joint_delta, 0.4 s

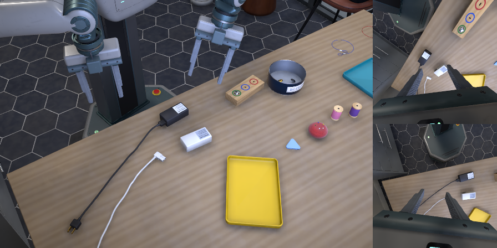R joints 133 70 -122 129 -71 87 -94, 426 -362 227, -4 6 -100, 52 85 3, 70. L joints 90 18 -83 106 94 -78 34, 528 -75 180, -3 -33 -94, 80 56 -22, 81. Torso joints 628. Camera 1097 -700 922, -48 45 -75, 70 71 -1

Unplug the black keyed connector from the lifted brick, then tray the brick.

R461454489486491418703500 L381535494584390632203500
